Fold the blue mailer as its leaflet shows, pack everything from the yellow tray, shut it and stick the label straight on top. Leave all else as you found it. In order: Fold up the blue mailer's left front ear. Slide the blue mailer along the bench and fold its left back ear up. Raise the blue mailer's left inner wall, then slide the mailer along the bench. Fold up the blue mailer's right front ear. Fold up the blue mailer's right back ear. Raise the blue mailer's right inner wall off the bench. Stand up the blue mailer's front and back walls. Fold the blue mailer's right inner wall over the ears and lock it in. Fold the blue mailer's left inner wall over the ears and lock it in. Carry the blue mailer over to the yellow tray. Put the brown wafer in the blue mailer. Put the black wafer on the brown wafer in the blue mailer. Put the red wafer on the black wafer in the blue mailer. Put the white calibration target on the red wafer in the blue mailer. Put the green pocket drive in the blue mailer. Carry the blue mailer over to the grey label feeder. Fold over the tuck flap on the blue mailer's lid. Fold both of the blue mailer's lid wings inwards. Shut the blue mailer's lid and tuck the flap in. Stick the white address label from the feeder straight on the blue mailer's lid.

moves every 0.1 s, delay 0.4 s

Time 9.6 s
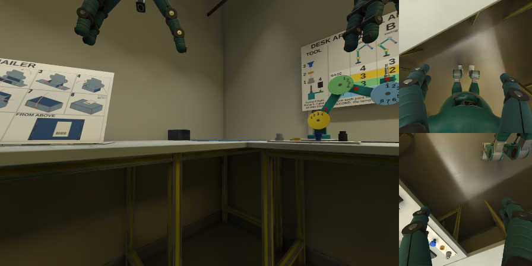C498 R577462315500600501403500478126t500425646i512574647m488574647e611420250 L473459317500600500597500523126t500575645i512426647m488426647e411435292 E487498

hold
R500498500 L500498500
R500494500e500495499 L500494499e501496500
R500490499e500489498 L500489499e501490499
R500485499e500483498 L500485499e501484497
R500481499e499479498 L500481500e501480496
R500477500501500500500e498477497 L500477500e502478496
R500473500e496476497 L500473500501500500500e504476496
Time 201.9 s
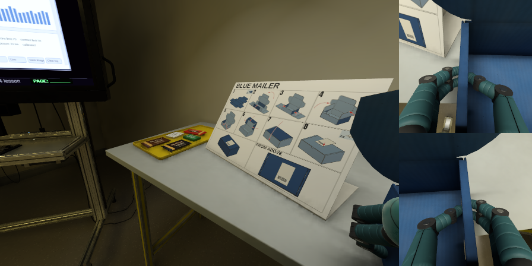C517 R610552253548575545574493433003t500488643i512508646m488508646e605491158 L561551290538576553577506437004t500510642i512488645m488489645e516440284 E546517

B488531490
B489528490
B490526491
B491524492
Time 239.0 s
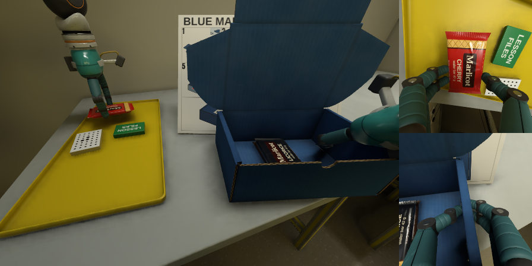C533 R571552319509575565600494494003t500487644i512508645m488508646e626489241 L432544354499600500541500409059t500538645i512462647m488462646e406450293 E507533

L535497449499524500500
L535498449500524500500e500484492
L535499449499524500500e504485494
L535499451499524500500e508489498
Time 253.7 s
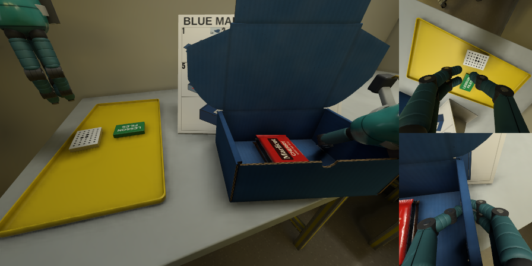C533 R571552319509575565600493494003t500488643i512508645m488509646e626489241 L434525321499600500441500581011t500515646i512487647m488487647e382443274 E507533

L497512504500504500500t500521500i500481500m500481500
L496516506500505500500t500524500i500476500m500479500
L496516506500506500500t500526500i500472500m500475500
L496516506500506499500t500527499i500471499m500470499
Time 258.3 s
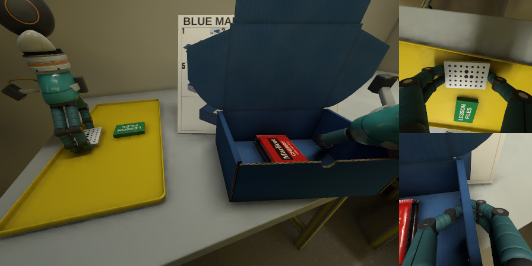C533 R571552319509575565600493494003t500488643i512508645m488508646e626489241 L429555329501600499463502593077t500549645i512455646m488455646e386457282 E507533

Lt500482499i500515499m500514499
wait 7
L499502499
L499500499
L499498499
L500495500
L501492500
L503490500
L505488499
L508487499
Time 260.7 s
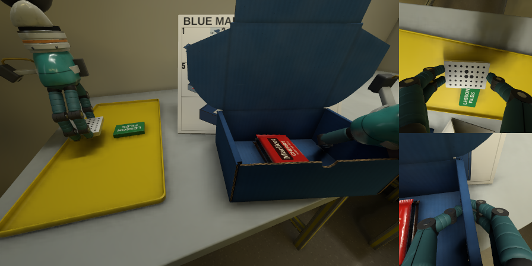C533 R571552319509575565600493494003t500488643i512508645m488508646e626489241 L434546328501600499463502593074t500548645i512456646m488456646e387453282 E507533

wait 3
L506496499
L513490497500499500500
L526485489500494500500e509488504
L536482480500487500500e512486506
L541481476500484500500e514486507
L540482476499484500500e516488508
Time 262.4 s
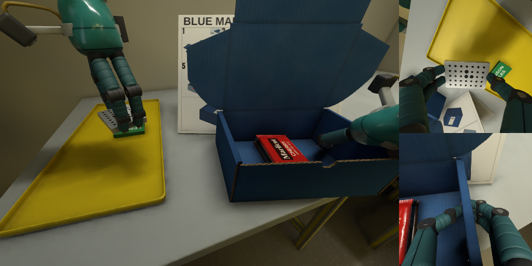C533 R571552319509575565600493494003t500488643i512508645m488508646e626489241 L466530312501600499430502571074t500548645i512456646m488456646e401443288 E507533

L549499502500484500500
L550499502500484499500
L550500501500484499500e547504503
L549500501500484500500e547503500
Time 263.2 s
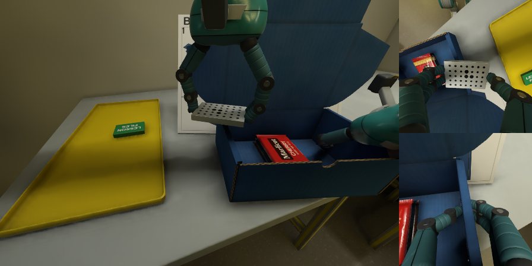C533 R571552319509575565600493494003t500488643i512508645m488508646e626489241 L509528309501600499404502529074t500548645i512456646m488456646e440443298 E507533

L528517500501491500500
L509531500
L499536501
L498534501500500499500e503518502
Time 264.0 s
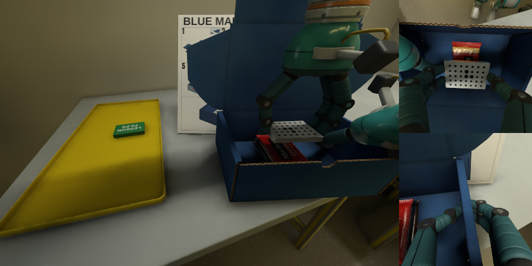C533 R571552319509575565600493494003t500488643i512508645m488508646e626489241 L539539310501600500400501497074t500548645i512456646m488456646e470455294 E507533

hold
Lt500487500i500510500m500510500
Lt500496500i500504500m500503500
Lt500501500i500499500m500499500
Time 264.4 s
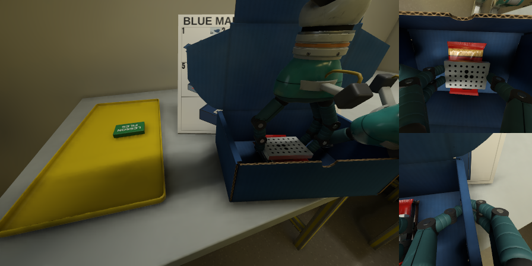C533 R571552319509575565600493494003t500488643i512508645m488508646e626489241 L539547311502600500400502497074t500548645i512456646m488456646e471459294 E507533

Lt500502500i500498500m500498500
Lt500503500i500497500m500497500
Lt500504500i500496500m500496500
Lt500505500i500494500m500494500
Lt500502500
hold
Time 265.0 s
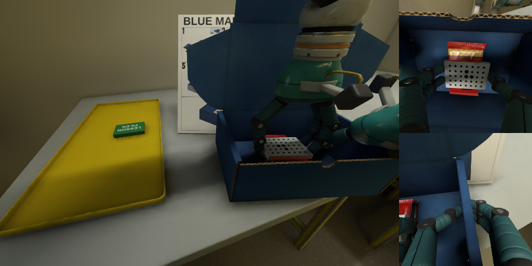C533 R571552319509575565600493494003t500488643i512508645m488508646e626489241 L539547310502600500400502497079t500550645i512454646m488454646e471459294 E507533

hold
hold
hold
hold
L500499500
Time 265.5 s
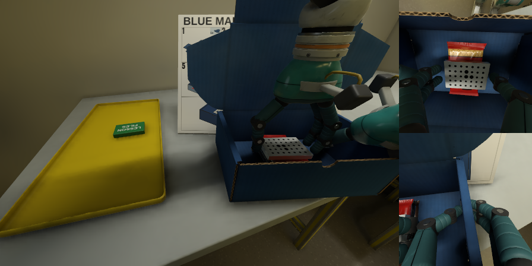C533 R571552319509575565600493494003t500488643i512508645m488508646e626489241 L539547310502600500400502497089t500554645i512448646m488448647e471459294 E507533

L500495500
L500485500
L500472500500501500500
L498457500500508500500e493474499
L493448500500516500500e487468499
L475458499500520500500
L456476498500520501500
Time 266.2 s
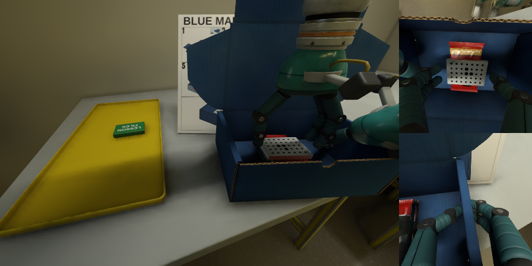C533 R571552319509575565600493494003t500488643i512508645m488508646e626489241 L539542310502600500400502497089t500554645i512448646m488448647e470457294 E507533

L444490498500520501500
L441499497500520500500e443489505
L439503497500520500500e443492501
L440502497500519501500e444496497
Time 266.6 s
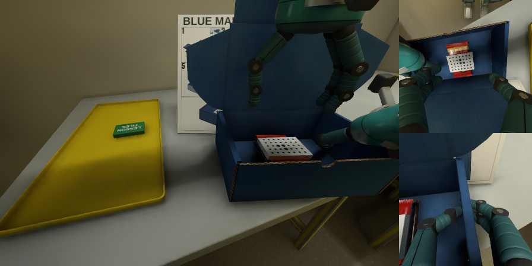C533 R571552319509575565600493494003t500488643i512508645m488508646e626489241 L531524310502600500402502521089t500554645i512448646m488448647e462445295 E507533

L439503498500519501500e444498493
L439503498500520501500e445499489
L439503498500520501500e445501485
L441502503500520501500e448503482
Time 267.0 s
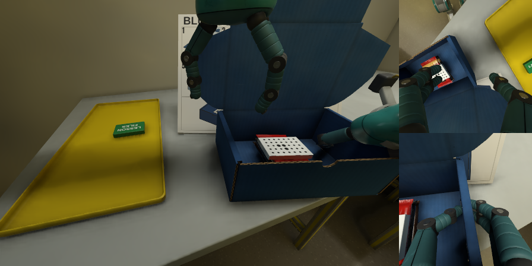C533 R571552319509575565600493494003t500488643i512508645m488508646e626489241 L505523309502600500413502549089t500554645i512448646m488448647e437440297 E507533

L445504516500520501500e457506483
L450505529500520501500e467509486
L458505540501519501500e479510491
L462505547501520501500e489511497
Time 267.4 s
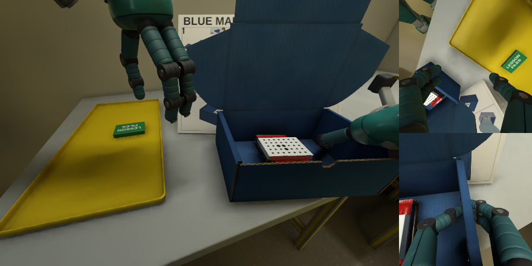C533 R571552319509575565600493494003t500488643i512508645m488508646e626489241 L478524308502600500432501573089t500554645i512448646m488448647e412440292 E507533

L464506548501520501500e496512501
L466506546501519501500e499512503
L480503529501512501500
hold
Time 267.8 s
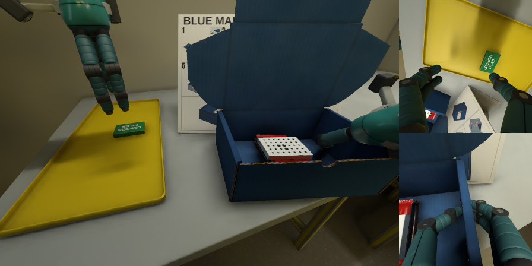C533 R571552319509575565600493494003t500488643i512508645m488508646e626489241 L458526322501600500456501590089t500554645i512448646m488448647e396443286 E507533

hold
L501499500
L501503500t500493500i500505500m500504500
L505519503t500492500i500511500m500511500
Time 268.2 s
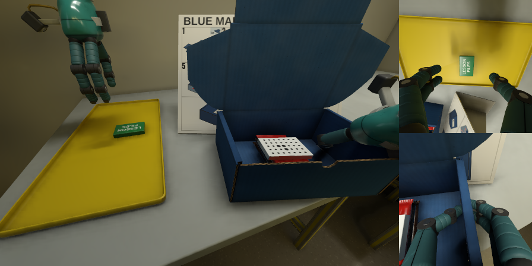C533 R571552319509575565600493494003t500488643i512508645m488508646e626489241 L446528337500600499477501597089t500554645i512448646m488448647e395448287 E507533

L509536505t500494500m500511500
L511543506t500496500i500505500m500505500
L510542506t500502500e514521512
L507537503t500497500i500505500m500504500e512518509
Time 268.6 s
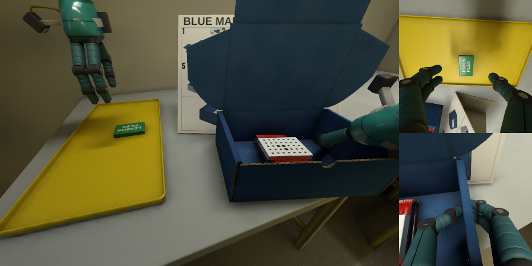C533 R571552319509575565600493494003t500488643i512508645m488508646e626489241 L447529338500600500477500597083t500550645i512450646m488450646e396448287 E507533

L503529501i500502500m500502500e507515505
L501519501t500496500e503510502
L500514500t500496500i500503500m500503500e502507501
L500507499t500498500i500499500m500499500
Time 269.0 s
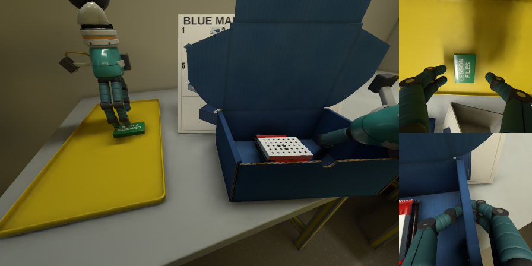C533 R571552319509575565600493494003t500488643i512508645m488508646e626489241 L451547340500600499477500597072t500547645i512458646m488458647e401457292 E507533

Lm500499500
hold
L499504500m500499501
Li500498501
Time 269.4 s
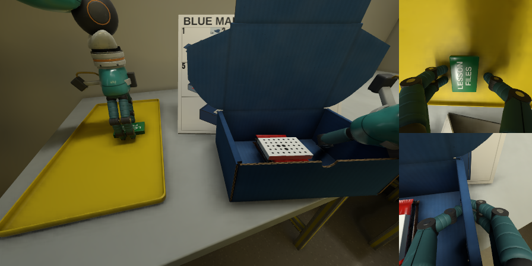C533 R571552319509575565600493494003t500488643i512508645m488508646e626489241 L452555340500600500477500597065t500542645i512460646m488460646e404462294 E507533

Lm500499501
Lt500496500i500504501m500504501
Lt500495500i500505500m500505500
L499503500t500495500
Lt500495500i500505500m500505500
Lt500495500i500505500m500505500
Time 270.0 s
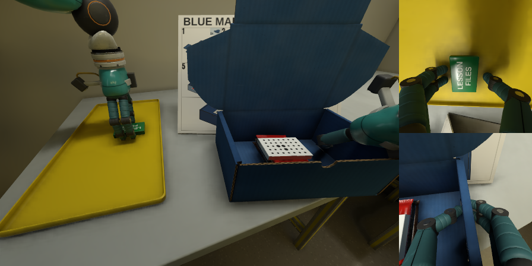C533 R571552319509575565600493494003t500488643i512508645m488508646e626489241 L452555340500600499477501597064t500542645i512460646m488460646e404463294 E507533

L499503500t500495500
Lt500495500i500505500m500505500
Lt500495500m500505500
Lt500495500i500504500
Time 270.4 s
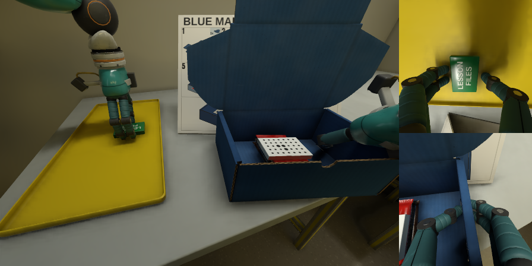C533 R571552319509575565600493494003t500488643i512508645m488508646e626489241 L452555340500600499477501597057t500537645i512463646m488462646e404463294 E507533

L499503500t500495500i500504500m500505500
Lt500495500i500504501
Lt500500499i500500501m500500501
Lt500494499i500504500m500503500
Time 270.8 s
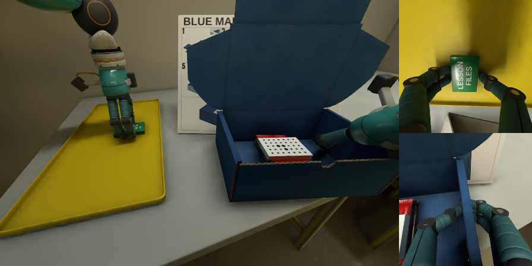C533 R571552319509575565600493494003t500488643i512508645m488508646e626489241 L452555340500600500477500597050t500533645i512465646m488466646e404462294 E507533

Lt500488497i500508499m500508499
Lt500484496i500512498m500512498
hold
L499500500t500485496i500513498m500513498
L499496500
L499488501
L499476500
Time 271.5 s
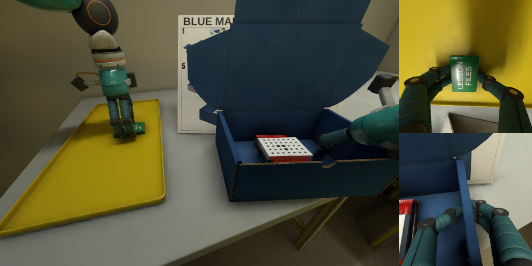C533 R571552319509575565600493494003t500488643i512508645m488508646e626489241 L452555340500600499477501597045t500529645i512466646m488467646e404462294 E507533

L494459498500501500500
L490446495500503500500e485470487
L497445484500503500500e485468485
L509455471499503500500e488473486
L523474459499503500500e494482491
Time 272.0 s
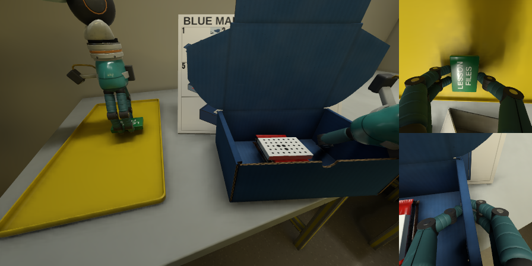C533 R571552319509575565600493494003t500488643i512508645m488508646e626489241 L451549340500600500477500597045t500529645i512467646m488468647e402460293 E507533

L533490452499503500500e503488498
L539498449499503500500e511491504
L544499453499503500500e520493509
L551500468499503500500e535496517
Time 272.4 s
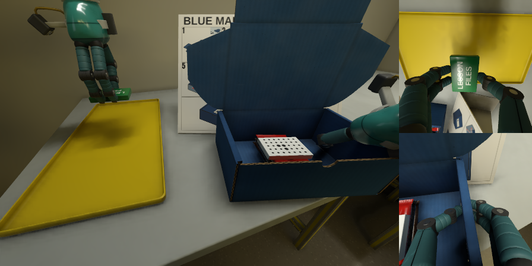C533 R571552319509575565600493494003t500488643i512508645m488508646e626489241 L451527333500600500481500598045t500529645i512467646m488468647e396447287 E507533

L559500483499503500500e548500522
L563503495499503500500e556504522
L565500501500503499500e558504517
L564501502500503499500e559506512
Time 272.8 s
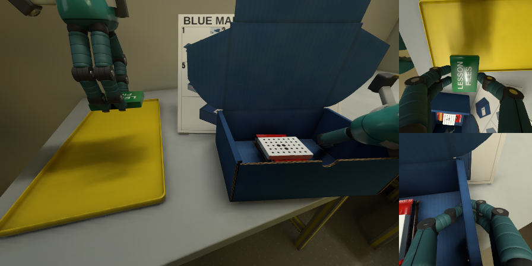C533 R571552319509575565600493494003t500488643i512508645m488508646e626489241 L467524312500600500485500599045t500529645i512467646m488468647e400442288 E507533

L564502503500503499500e560509508
L564501503500503499500e560510503
L563501503500503500500e560512498
L564501503501503500500e562513492
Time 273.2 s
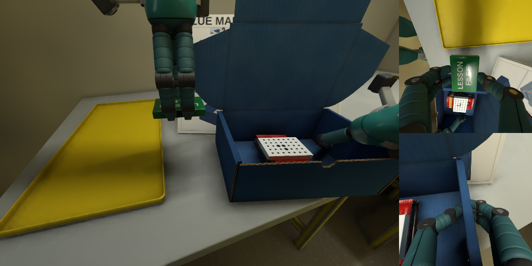C533 R571552319509575565600493494003t500488643i512508645m488508646e626489241 L494524308500600500490500599045t500529645i512467646m488468647e424443297 E507533

L560504503501503499500e558516488
L537518502e537519492
L512532501e514521498
L499537501e503521502
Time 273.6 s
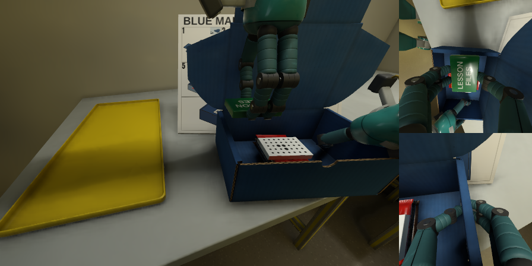C533 R571552319509575565600493494003t500488643i512508645m488508646e626489241 L522525310499600499494501600045t500529645i512467646m488468647e451447298 E507533

L498533501e502518502
L499527500
L500516500
L500507500
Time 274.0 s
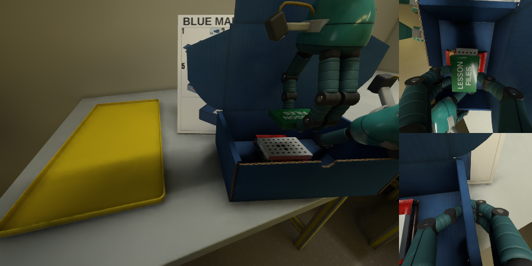C533 R571552319509575565600493494003t500488643i512508645m488508646e626489241 L539533310499600500497500600045t500529645i512467646m488468647e468456295 E507533

hold
hold
Lt500492498i500506499m500506499
Lt500499500i500500501m500500501
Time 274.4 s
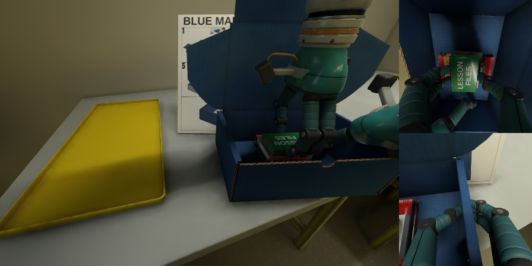C533 R571552319509575565600493494003t500488643i512508645m488508646e626489241 L539544310500600500497500600045t500529645i512467646m488468647e469462295 E507533

Lt500501500i500498500m500498500
Lt500502500i500497500m500497500
L500501500t500503500i500496500m500496500
Lt500508500i500495500m500495500
Li500497500m500497500
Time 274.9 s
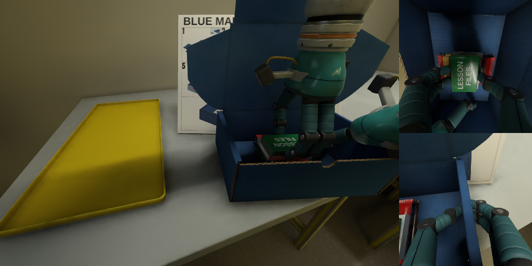C533 R571552319509575565600493494003t500488643i512508645m488508646e626489241 L539544310500600500497500600047t500531645i512466647m488467647e469462295 E507533

Li500499500
Li500501500
hold
L500499500
